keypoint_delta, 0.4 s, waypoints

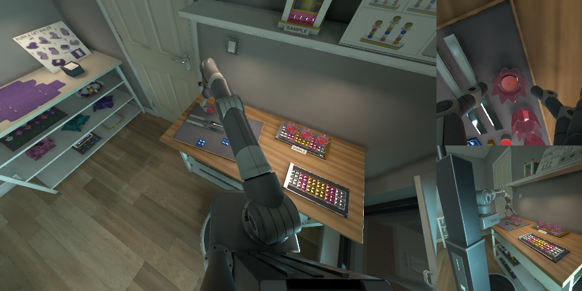R -54 743 797, 0 100 0, 70 0 71, 80, tips 0 -53 176, 30 125 157, 0 51 178, -30 124 158. Camera 823, 0 85 53, 100 0 0

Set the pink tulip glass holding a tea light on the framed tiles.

R499533500504501503498501497t500500500i500500500m500500500r500500500
